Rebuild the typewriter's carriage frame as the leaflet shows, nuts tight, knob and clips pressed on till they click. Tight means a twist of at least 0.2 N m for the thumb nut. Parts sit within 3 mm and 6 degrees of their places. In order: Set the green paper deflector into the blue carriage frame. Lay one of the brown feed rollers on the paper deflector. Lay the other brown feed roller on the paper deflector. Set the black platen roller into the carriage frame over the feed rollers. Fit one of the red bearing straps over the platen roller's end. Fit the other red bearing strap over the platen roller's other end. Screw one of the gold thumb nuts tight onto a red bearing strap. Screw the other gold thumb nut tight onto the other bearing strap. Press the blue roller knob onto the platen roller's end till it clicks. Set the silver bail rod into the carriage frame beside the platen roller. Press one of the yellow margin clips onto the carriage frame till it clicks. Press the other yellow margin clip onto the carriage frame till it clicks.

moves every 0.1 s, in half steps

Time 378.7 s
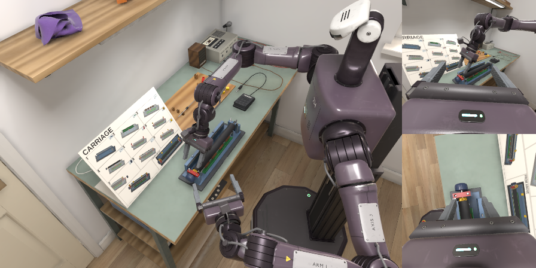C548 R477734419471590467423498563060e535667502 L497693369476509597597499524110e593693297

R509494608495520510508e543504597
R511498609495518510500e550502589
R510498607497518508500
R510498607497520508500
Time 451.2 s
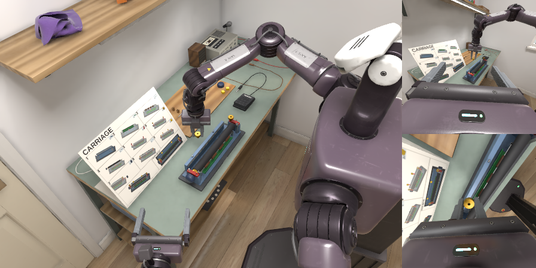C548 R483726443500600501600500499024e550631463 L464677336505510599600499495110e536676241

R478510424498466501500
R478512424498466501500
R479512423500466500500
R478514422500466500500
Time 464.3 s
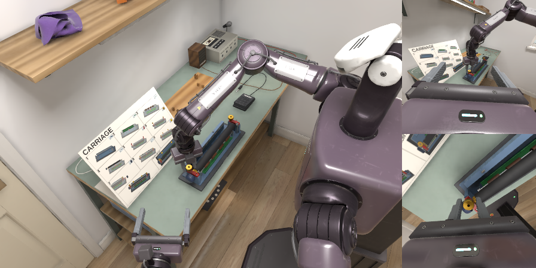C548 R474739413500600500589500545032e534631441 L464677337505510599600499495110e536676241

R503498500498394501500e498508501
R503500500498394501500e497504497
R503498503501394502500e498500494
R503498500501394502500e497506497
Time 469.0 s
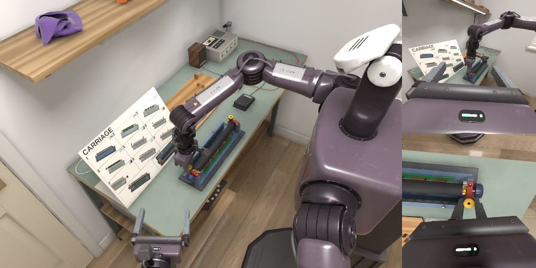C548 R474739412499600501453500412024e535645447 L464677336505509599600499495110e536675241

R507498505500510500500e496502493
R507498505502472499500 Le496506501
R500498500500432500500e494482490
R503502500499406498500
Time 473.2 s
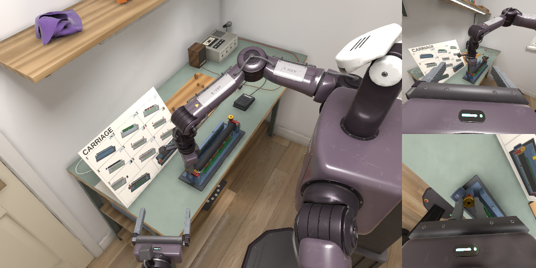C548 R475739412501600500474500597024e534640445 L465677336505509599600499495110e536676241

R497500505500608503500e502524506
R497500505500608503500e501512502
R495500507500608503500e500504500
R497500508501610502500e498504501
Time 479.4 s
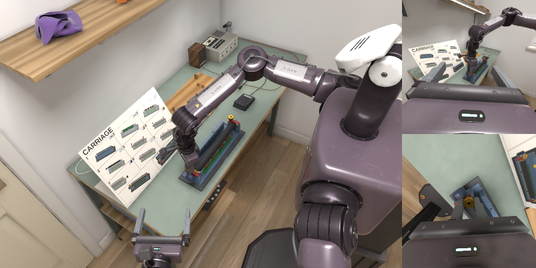C548 R475739412500600500455500589024e535641446 L465677336505509599600499495110e536676241

R498498504500608500500e500522506
R498500507500608500500e498510501
R498498507501608502500e499502498
R498498507501608502500e499504498
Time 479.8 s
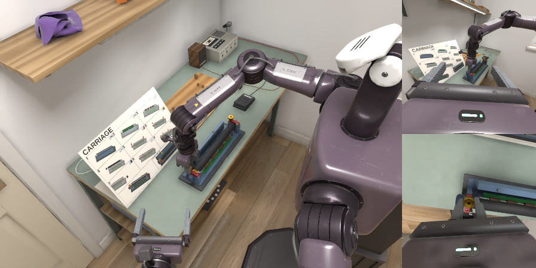C548 R475739412500600500544500590024e535644446 L465677336505509599600499495110e536676241

R498498507501608502500e497498497
R498498510501608502500e498498494
R498500510501608502500e497500497
R501500510501610502500e499500496
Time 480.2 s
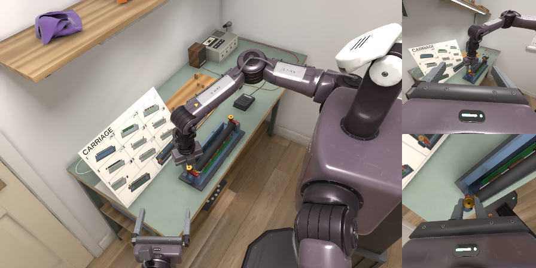C548 R474739412500600500595500530024e535644446 L464677336505509599600499495110e536676241

R501500510500608500500e499504498
R502498511500608500500e500504497
R502498511502608499500e498502494 Le497498500
R503500510502608499500e496500495
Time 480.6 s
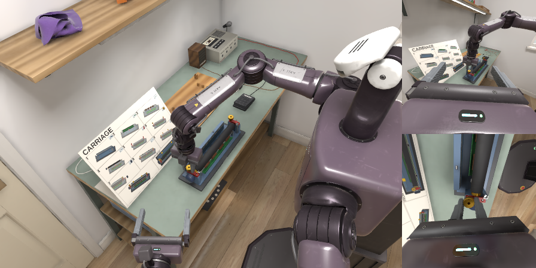C548 R474739412499600499587500451024e535644447 L464677336505509599600499495110e536677241

R503500510502608499500e495500491
R505500509502608499500e495498491
R505500509502608499500e495496491
R506500508502608499500e496500495
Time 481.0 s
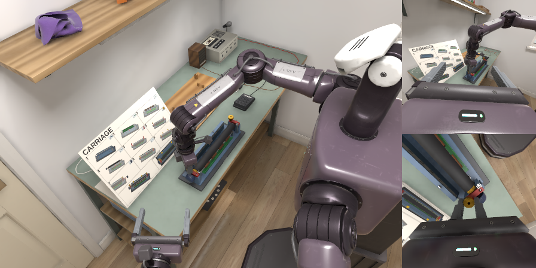C548 R473739412499600500524500403024e535643446 L464677336505509599600499495110e536676241

R506500508502608499500e496506495
R506500508500604497510e496516495
R506498508499580498508e500518500
R507498505500550500500
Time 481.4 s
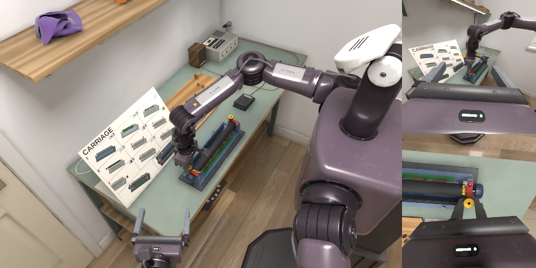C548 R474739412500600500453500412024e535646447 L464677336505509599600499495110e536676241

R507498505502510499500
R505498503500470500500
R503498500500432500500
R504500499500406500500e494476487
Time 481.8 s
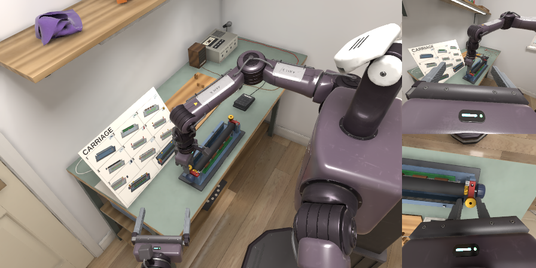C548 R474739413500600501470501405033e535645447 L464677337505510599600499495110e536676241

R504498499500396500500
R503498500500394500500
R503498500500394500500
R501498502500394500500e493472480
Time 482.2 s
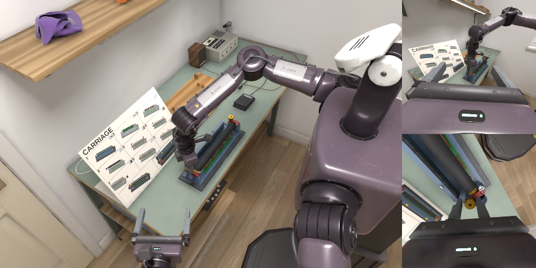C548 R474739413500600501548501412032e534639445 L464677337505510599600499495110e536676241

R503500500500394500500
R503498500500394500500
R504498502500394500500
R504498502498394501500e498488491
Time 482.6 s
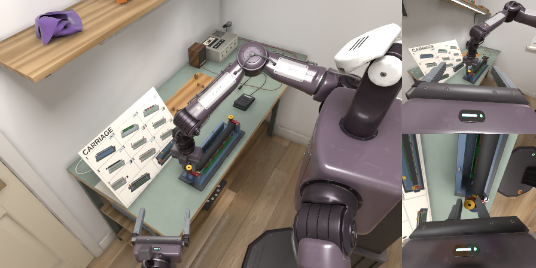C548 R474739413500600500597500475032e534633441 L464677336505509599600499495110e536676241

R503498500498394501500e498498494
R503498503501394502500e497506497
R501498502501394502500e497506497
R503500500500394500500e498500494
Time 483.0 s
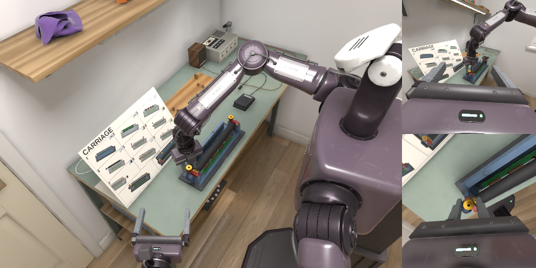C548 R474739413500600500584500554032e534632441 L464677337505510599600499495110e536676241

R503500500500394500500e498500494
R503498500500394500500e497504497
R503498500500394500500e497506497
R504498502500394500500e498500494
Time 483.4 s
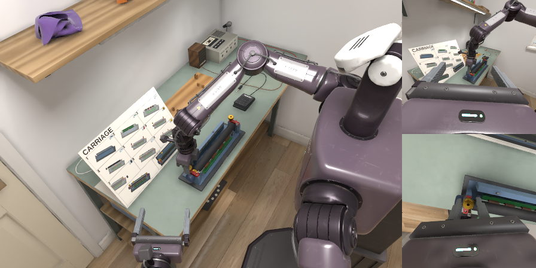C548 R474739413500600500519500598032e534632441 L464677336505510599600499495110e536676241

R504498502500394500500e498500494
R503498500500394500500e497506497
R503500500500394500500e497506497
R503500503500394500500e498500494
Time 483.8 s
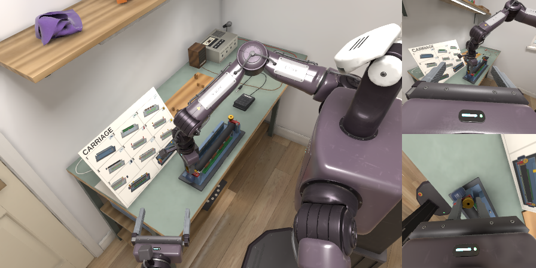C548 R474740413501600500441500581032e534632441 L464677336505509599600499495110e536676241

R501498502500394500500e496502493
R503498500500398500467e497506497
R503498500498422501500
R504498502500450500500e499498496
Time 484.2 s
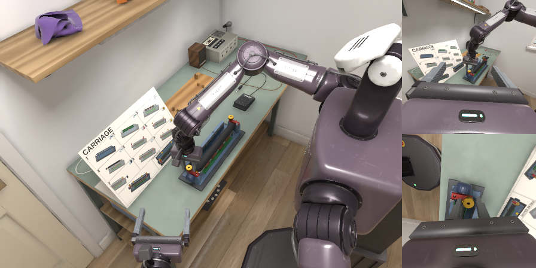C548 R474740413500600500402500522032e534632441 L464677336505509599600499495110e536676241

R504498502500474500500
hold
hold
hold
hold
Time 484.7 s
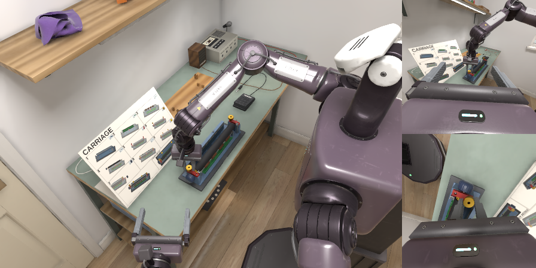C548 R474739413500600500401500510024e534631441 L464677336505510599600499495110e536676241

R503500500500518500500
R503500500500540500500
R502500499500566500500
R500500500500588500500
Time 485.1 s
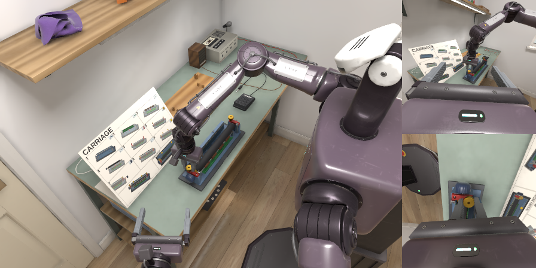C548 R474739413501600501411500547024e534634442 L465677337505510599600499495110e536676241

R500500500498598501500
R498500501498602501500
R498500501500602500500
R497500503500602500500
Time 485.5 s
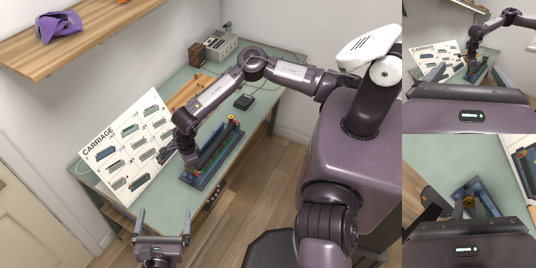C548 R475739412501600500468500595024e534640445 L465677336505509599600500495110e536676241

R495500504500602503500
R495500504500602503500e501514504
R495500507500602503500
R495500507501602502500e497500497
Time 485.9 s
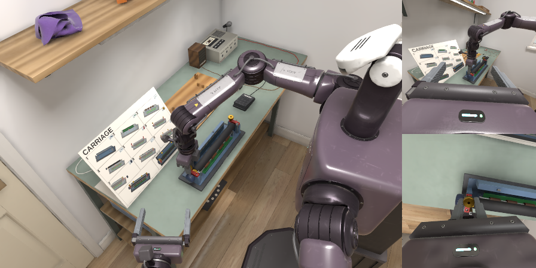C548 R475739412501600500543500590024e535645446 L465677336505509599600499495110e536676241

R497500508501604502500e497496497
R495500510501604502500e497498497
R496500511501602502500e499502498
R499500511501602502500e500504500
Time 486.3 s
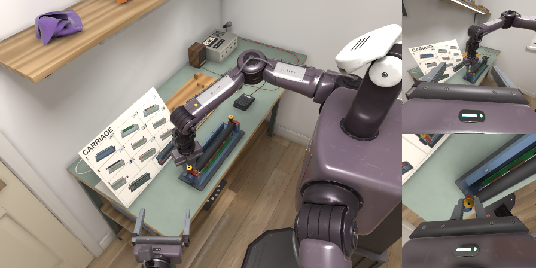C548 R474739412500600499594500535024e535644446 L464677336505509599600499495110e536676241

R501500510501604502500e499496498
R502500509501604502500e499500498
R502500509502604499500e496504493
R503500503500604500500e498508494
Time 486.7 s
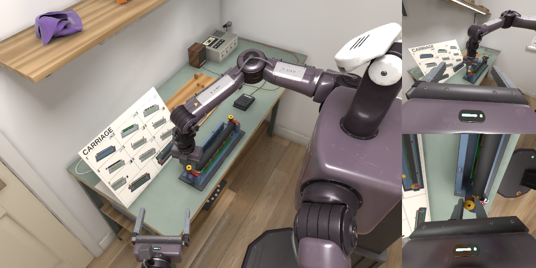C548 R474740413500600500595500469025e535644447 L464677337505510599600499495110e536676241

R500500500501602502500e496502495
R500498503501600502500e498502494
R498498504500580500500e496498493
R498498504500554500500
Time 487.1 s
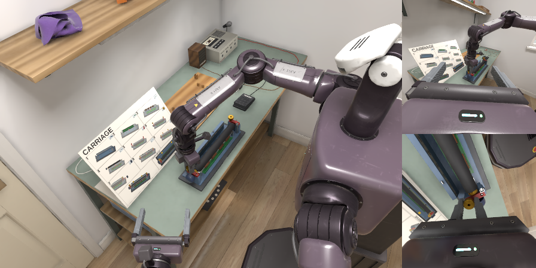C548 R474740412500600500551500414025e535644446 L464677336505509599600499495110e536676241

R500498506501530502500
hold
hold
R503498500500500500500
hold
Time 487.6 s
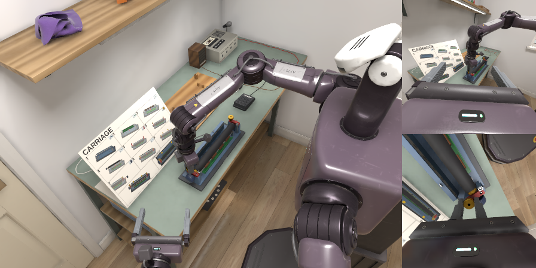C548 R474740412500600500544500410024e535644446 L464677336505510599600499495110e536676241

hold
hold
R504498502500500500510
R504498502500500500508
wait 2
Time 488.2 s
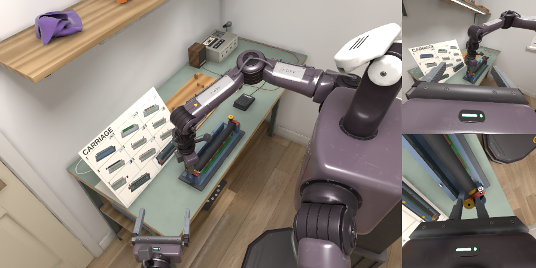C548 R474740412500600500544500410034e535644446 L464677336505509599600499495110e536676241

hold
hold
hold
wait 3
R501494502
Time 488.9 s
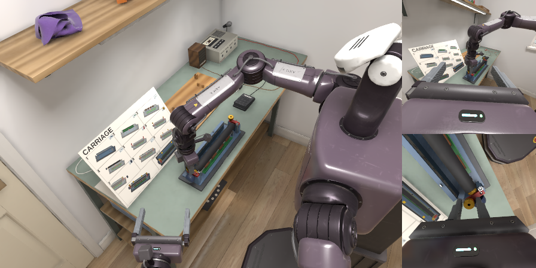C548 R474740412500600500544500410032e535644446 L464677336505510599600499495110e536676241

R501482504501502502500e499478496
R504468517501500502500e503464500
R514458544506490500500
R521458574513482502500
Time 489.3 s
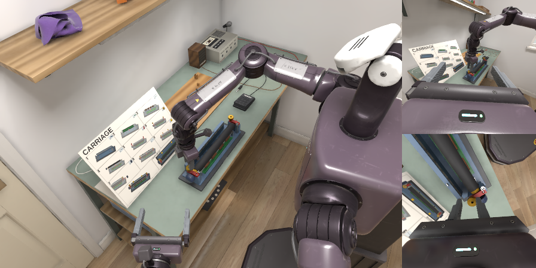C548 R475735415500600502545502411032e536637448 L464677336505509599600499495110e536676241

R528478594517474501500
R530492606520470502521
R531498607520470502500e533476535
R530498606520470502500e534478534
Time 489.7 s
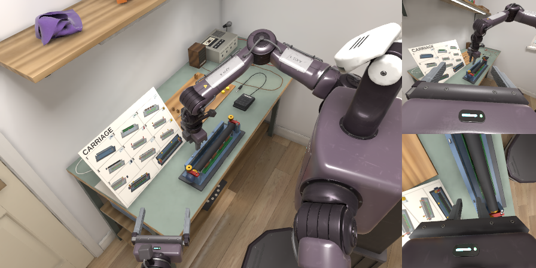C548 R481731439496599516564515424032e544631458 L464677337505510599600499495110e536676241

R530496606520468502500e538482536
R531496607520468502500e541486536
R528496607518470503500e546502542
R528498607518470503500e557522551
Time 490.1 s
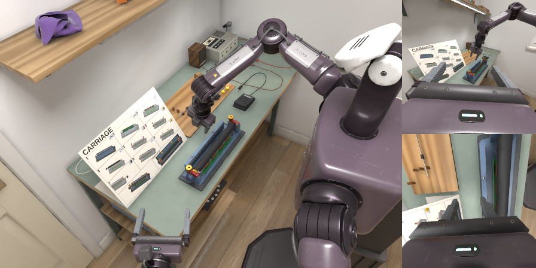C548 R487730463489595529580525445053e555629467 L464677336505509599600499495110e536676241

R528498607520470502500e561528550
R528498607521470500500e559524542
R529502604521472497500e555524534
R532510605523472496500e552526530
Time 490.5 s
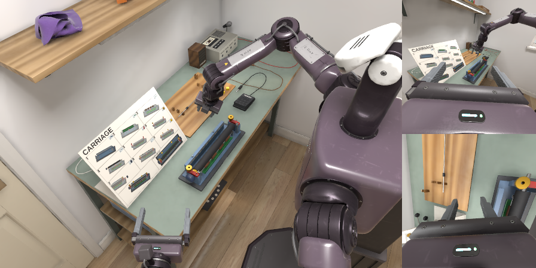C548 R493730486482590540590531469053e569634477 L464677337505510599600499495110e536676241

R530514606523474493500e546528523
R530518606523476490500e537532518
R529518604526476491500e537532516
R530518603526476491500e539532514
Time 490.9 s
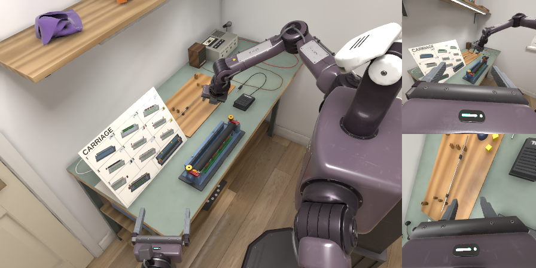C548 R499734510479583552595529493053e579640482 L464677337505510599600499495110e536676241

R530518603523476490500e537530513
R530518603525476492500e535524510
R529518602526476491500e529526507
R526516601526476491500e525528505
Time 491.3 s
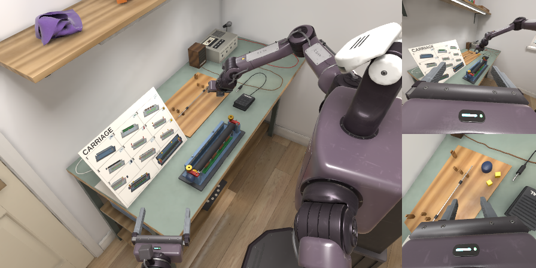C548 R505739533475574563597520515053e588646484 L465677337505510599600500495110e536676241

R526516601525476492500e521526503
R528518600523476490500e514528501
R526518599523476490500e502530499
R523514588522478492500e497534497
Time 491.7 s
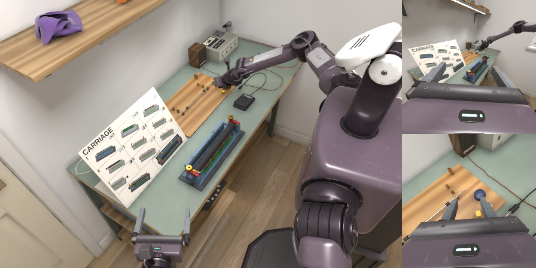C548 R511743556469564570594508534053e591652484 L465677337505510599600499495110e536676241

R515510561517482496500
R510506536511488498500
R503502519506494498500
R499500508
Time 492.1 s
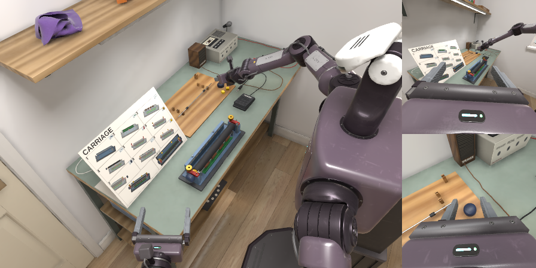C548 R514745567464558573590501543053e591656484 L465677337505510599600500495110e536676241

R500498503501498502500
hold
R504498499500500500500
R502498499
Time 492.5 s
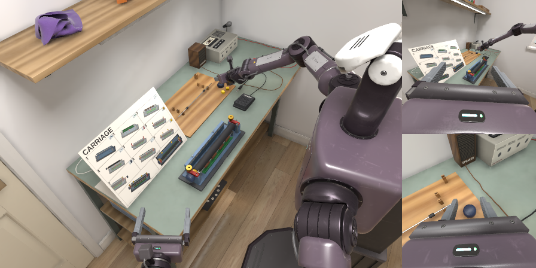C548 R514745568464558573590501544053e590657484 L465677337505510599600500495110e536676241

hold
hold
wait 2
R500498494
hold
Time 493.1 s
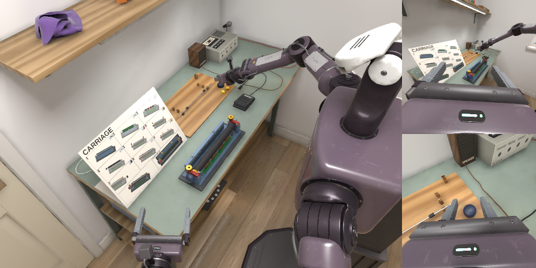C548 R514745567464558573590501544053e590657484 L465677337505510599600499495110e536676241

R500496497
hold
hold
R502526496502500499500
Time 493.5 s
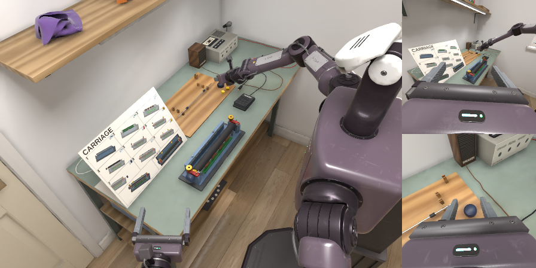C548 R514745567464558573590501544053e590657484 L465677337505510599600499495110e536676241

R503554495503498497500
R502554496
R502536499
R503516497
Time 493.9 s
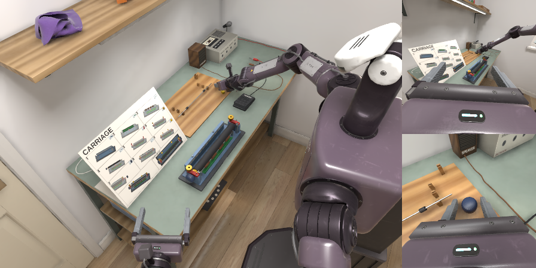C548 R514756567464558573589500545053e585663482 L464677337505510599600499495110e536676241

hold
hold
R502498499500500500460
R502498499500500500460
R502498499500500500460
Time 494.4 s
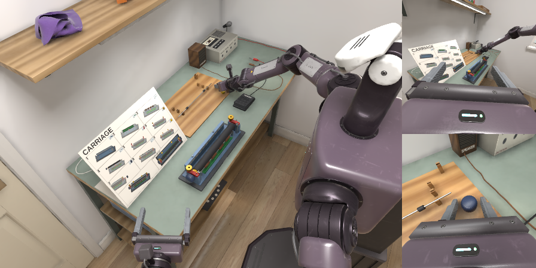C548 R514756566464558573589500545053e585664482 L465677337505510599600499495110e536676241

hold
R502496499501500502460
R502498499501500502461
hold
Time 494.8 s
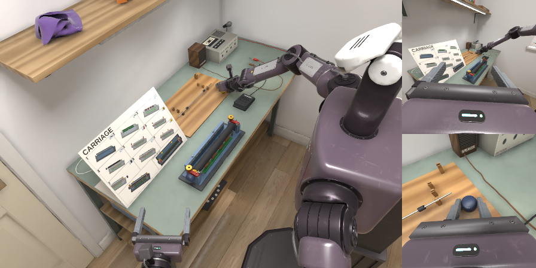C548 R514756567463557574589500545038e585664482 L465677337505510599600499495110e536676241

hold
hold
hold
R502486499 L505512515497498500460
R502470496 L506530534492496499460
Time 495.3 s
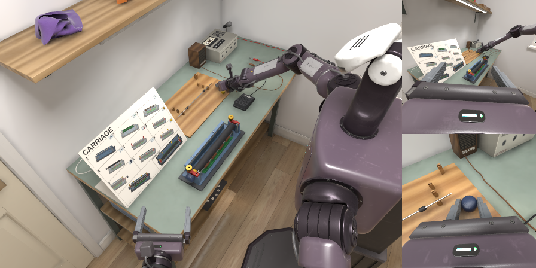C548 R514754566463557574590500545038e585663482 L465679339504511599600499496110e536676241

R505448490496502501500 L507546554487492500460
R506436479488502505500 L508558567483490499460
R510448462479504510500 L509564572483488499460
R513470447472506513500 L507566570483488499460
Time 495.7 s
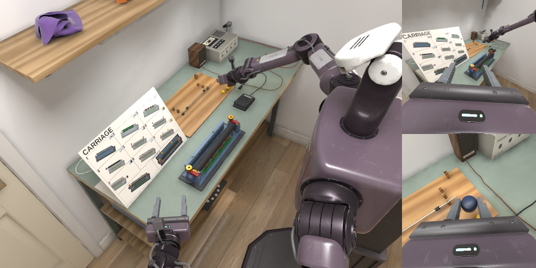C548 R515744560462563567590510542038e596655485 L466692355497523597600498503057e533676242

R513482441469506513500e542476503 L507566570482488497460
R512486440469506513500 L507566570483488499460e458518528
R513488439468506514500 L507566570483488499465e463544540
R516486439468506514500 L507566570482488500500e465558551
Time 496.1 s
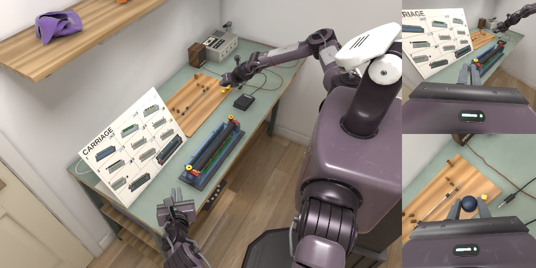C548 R518741547458574553590528533038e607650485 L467707371489536593599497512000e525680247

R515484440468506514500 L509564572480490498500
R513486439468506514500 L509564572482490497500
R512486437468506514500 L509566572483490499500
R512484437469506513500 L507566570482490500500
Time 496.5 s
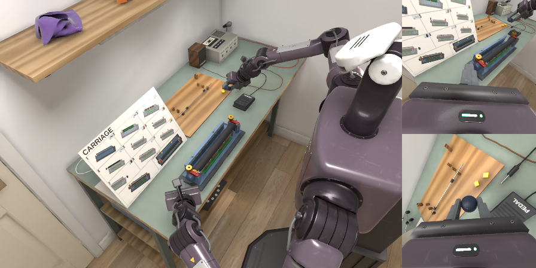C548 R521738535452579538588543521038e617649483 L468720385484547587598498519000e518693260

R513484439469506513500 L506568563483490499500
R513484439468506514500 L507574554486490499500
R513482439468506514500 L506582537489492499500
R512480437469506513500 L503580519
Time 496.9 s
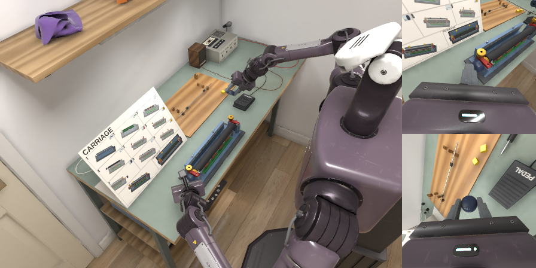C548 R524735521444581519583556502038e626649481 L469739399479557579597500526000e517702274

R512480437470504515500 L501558504
R512482437469504516500 L502532499e510512512
R513482439468506514500 L502514499
R513482439469506513500 L502506499
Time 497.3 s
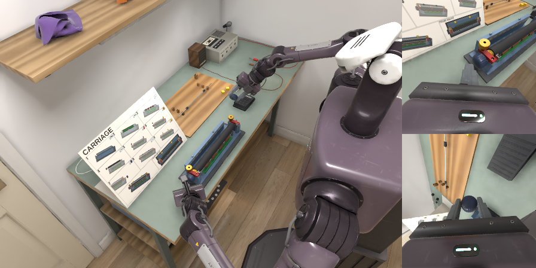C548 R526731507436577503576564484038e634648477 L469746399479557579597500526000e519705276

R513482439469506513500 L500504497
R513484439468506514500e530506482 L500502497
R513490439468506514500e528508481
R510496441470504515500
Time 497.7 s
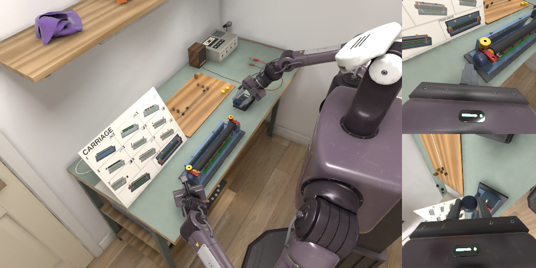C548 R529728494428568489567565465038e642649473 L469747399479557579597500526000e519705276

R509520453476504512500
R508548467482504507500
R503560482
R502562493498500501500
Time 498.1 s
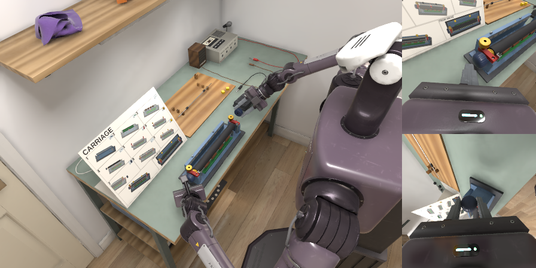C548 R530739488425563483564564457038e641649474 L469747399479557579597500526000e519705276

R503546497
R503528497
R503514497 L502498496
R500506497
